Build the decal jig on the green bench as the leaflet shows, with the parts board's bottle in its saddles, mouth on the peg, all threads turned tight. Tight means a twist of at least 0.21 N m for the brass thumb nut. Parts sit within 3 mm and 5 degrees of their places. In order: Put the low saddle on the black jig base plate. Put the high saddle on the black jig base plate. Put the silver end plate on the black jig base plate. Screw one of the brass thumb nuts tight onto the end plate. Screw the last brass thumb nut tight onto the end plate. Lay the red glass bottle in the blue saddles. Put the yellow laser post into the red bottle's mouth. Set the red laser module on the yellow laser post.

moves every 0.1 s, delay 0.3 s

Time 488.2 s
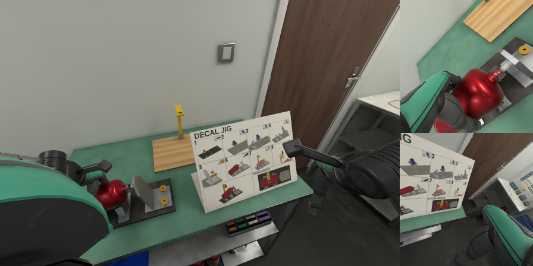C537 R564588310500600501550499587096t515488623i521606624m504606625r487607622l472604602e589592232 L414623329504597476518475405082t515501625i521402627m504408626r488408622l472406607e385505271 E530534

hold
L501498500
hold
hold
L500499500t499484501i500506501m500506500r500502500
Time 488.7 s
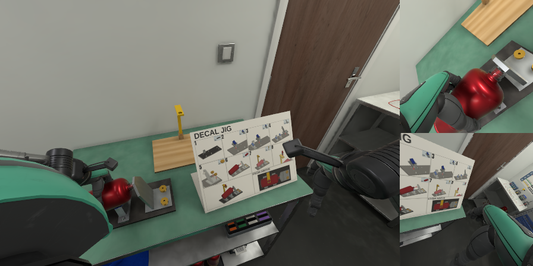C537 R564588310500600501550499587096t515488623i521606624m504606625r487607622l472604602e589592232 L416622329504597475518475405083t515502625i521401626m504408626r488408622l472406607e385506271 E530534

Lt501500500i500501500m500501500r500501500
L500498500t500501500i500499500m500499500r500499500l500499500
L500497500t500500501m500498500r500497500
L501497500t500500501m500497500r500496500l500498499
L500496500t500501500m500497500r500496500l500497499
L500491502t500505499i500496499m500490500r500491500l500494497
L499484504i500494498r500491500l500493496
L500475506m500494499l500493496
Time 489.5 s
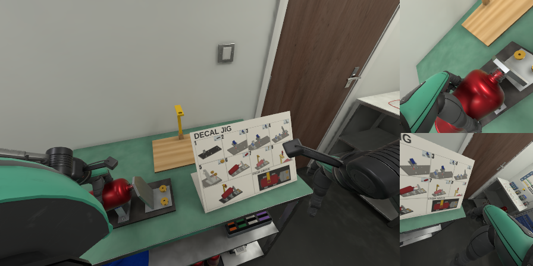C537 R564588310500600501550499587096t515488623i521606624m504606625r487607622l472604602e588592232 L416621330504597476518475405088t515506625i521401626m504405626r488404622l472405607e385505271 E530534

L499468508m500498499
L499464509l499496498
L499465509e512482486
L499471508i500498499e504493484
L499479506i500499500e497503484
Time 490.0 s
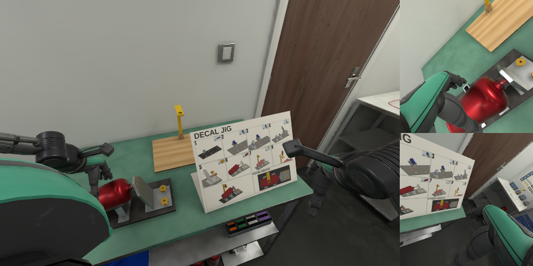C537 R564588310500600501550499587096t515488623i521606624m504606625r487607622l472604602e588592232 L416608333504597476519475405096t515511624i521397625m504396625r488396622l472398604e390496267 E530534

L499489503e496505490
hold
hold
hold
hold
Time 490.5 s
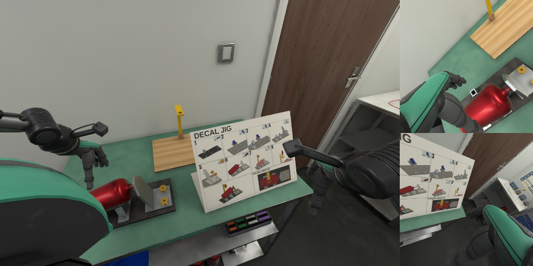C537 R564588310500600501550499587096t515488623i521606624m504606625r487607622l472604602e589592232 L416599335504597476518475405096t515511623i521396625m504396625r488396622l472396603e391495261 E530534

Li501500500r500501500
Li502499500m501499500r500520500l501508504
Lt500501500i502498500m501498500r501551485l504537505
Li502498500m502498500r502557460l507560485
Lt500501500r502538448l506552457
Lr501513466l503524457
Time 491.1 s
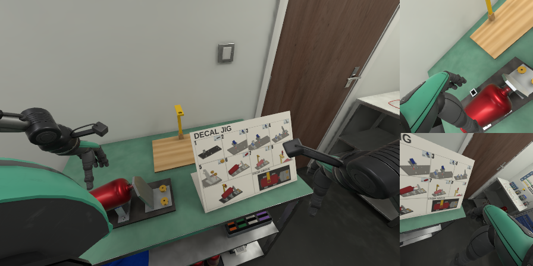C537 R564588310500600501550499587096t515488623i521606624m504606625r487607622l472604602e588592232 L415599335504597476518475405096t515511623i522395625m505395625r488410622l472402606e391495261 E530534

Lr501502488l500502475
Lr500500498
L500499501t500498501i500503501m500503500r500499495l500499496
L503498507500500499500t500493501i500509501m500508500
L507497515500500498500t500489501i500511500m500512500r500500497
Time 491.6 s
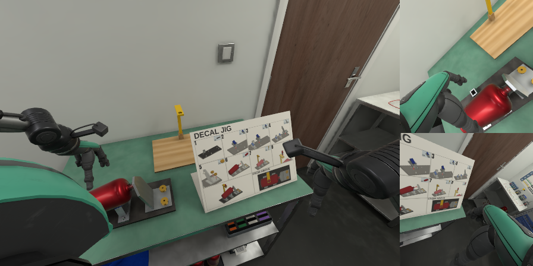C537 R564588310500600501550499587096t515488623i521606624m504606625r487607622l472604602e588592232 L415599335504597476518475405096t515512623i524396625m506394625r490460571l478461563e391495261 E530534

L512495527501499497500t500487501i500509499m500512500
L515494537502499495500i500509499m500512500
L518493543503499493500i500512500m500512500
L519492545504498492500t500497498i500513500m500512500
L519491545505498490500t500492499i500512500m500512500
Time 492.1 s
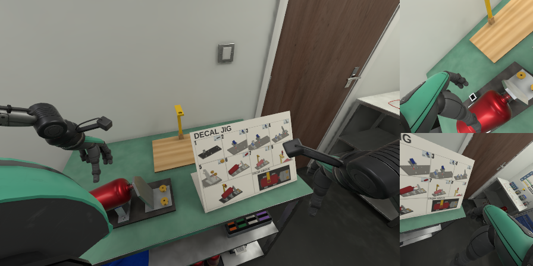C537 R564588310500600501550499587096t515488623i521606624m504606625r487607622l472604602e588592232 L419597343507597476518475405075t515498626i523409625m506408625r490460566l478461560e388499268 E530534

L519492546506498489500t500490500i500506500m500511500
L520492547506498488500t500488500i500505500m500505500
L520493548506497488500t500489500i500504500m500503500
L520494548507497487500t500498500i500502500m500503500
L520495548507497486500t501489498i500508499m500508498r500500498l501500498
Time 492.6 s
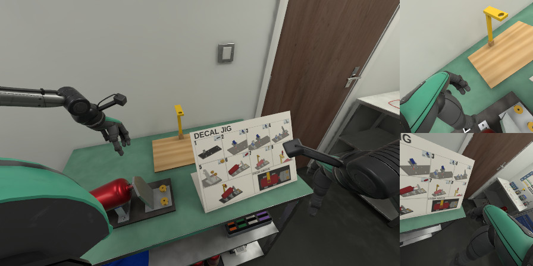C537 R564588310500600501550499587096t515488623i521606624m504606625r487607622l472604602e588592232 L429593366524596483517479404047t515488624i523425625m506427625r490460566l478461560e385512282 E530534

L519495547508497484500t500497500i500501500m500501500r501500500l501500500
L518497546508497484500t500491498i500503499m500502499r500500499l500500499
L517499544508496484500t499502501i500497501m500496501r500500501l500500501
L517501541508496484500
L516502539508496484500
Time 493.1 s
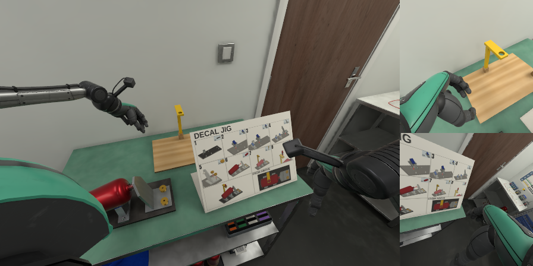C537 R564588310500600501550499587096t515488623i521606624m504606625r487607622l472604602e588592232 L440590391548588495517485403030t515476624i523431625m506432625r490460565l479461559e386529295 E530534

L515504536508497484500t500501500i500499500
L513506533508497483500
L512508530508496483500
L511509527508496484500
L510510525508497484500
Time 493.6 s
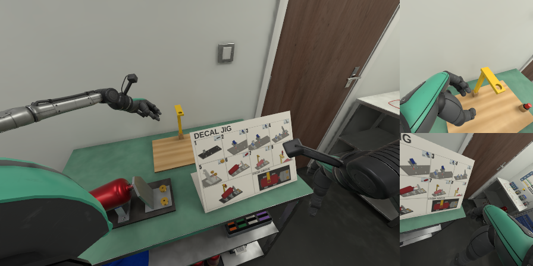C537 R564588310500600501550499587096t515488623i521606624m504606625r487607622l472604602e588592232 L450591412570571507519491402034t515478624i524429626m506429625r490460566l479461560e392545306 E530534

L509512522508497484500
L508514520508496484500
L507515517508496485500
L505515514507496486500
L504512509505497489500
